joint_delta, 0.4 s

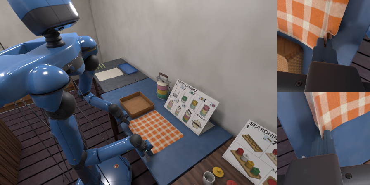R joints -15 -12 112 7 -76 -105, 433 -94 863, 37 22 -90, 78 45 43, 3. L joints -34 -37 128 -23 -79 -25, 269 194 863, 38 22 -90, -78 -44 -44, 2. Torso joints 743. Base. Camera 403 -655 1749, -2 82 -57, 100 -1 -6

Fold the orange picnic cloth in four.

R513463496505538483498 L407487472488498602498 B500500500
